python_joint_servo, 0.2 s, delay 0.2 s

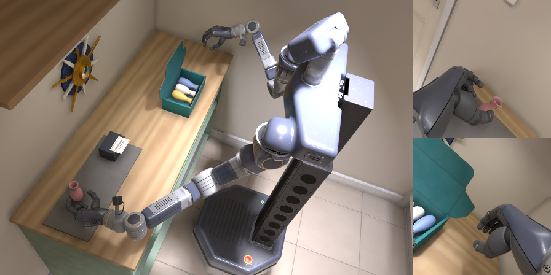R joints 84 37 -38 92 70 -75 -43, 473 -473 177, 41 9 -91, 89 18 42, 24, tips 15 27 124, 21 66 125, 4 66 126, -12 67 122, -28 69 109. L joints 19 36 43 64 49 -59 -1, 628 460 124, 73 -61 -31, -64 -77 0, 36, tips 15 -12 124, 15 -82 125, 6 -43 74, -10 -41 66, -21 -39 59. Torso joints 582. Base. Camera 192 903 1234, 8 -62 -78, -94 -31 14
right.servo_j([1.463, 0.641, -0.667, 1.607, 1.216, -1.309, -0.755])
right.gripper.move(0.024)
right.move_thumb(0.015, 0.027, 0.124)
right.move_index(0.021, 0.066, 0.125)
right.move_middle(0.004, 0.066, 0.126)
right.move_ring(-0.012, 0.067, 0.122)
right.move_little(-0.028, 0.069, 0.109)
left.servo_j([0.324, 0.622, 0.749, 1.112, 0.860, -1.034, -0.016])
left.gripper.move(0.036)
left.move_thumb(0.015, -0.012, 0.124)
left.move_index(0.015, -0.082, 0.125)
left.move_middle(0.006, -0.043, 0.074)
left.move_ring(-0.010, -0.041, 0.066)
left.move_little(-0.021, -0.039, 0.059)
torso.move(0.582)
base.move(0.000, 0.000, 0.000)

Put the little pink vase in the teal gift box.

left.servo_j([0.295, 0.627, 0.746, 1.074, 0.868, -0.980, -0.034])
left.gripper.move(0.028)
left.move_thumb(0.015, -0.017, 0.124)
left.move_index(0.015, -0.077, 0.125)
left.move_middle(0.007, -0.043, 0.074)
left.move_little(-0.022, -0.039, 0.058)
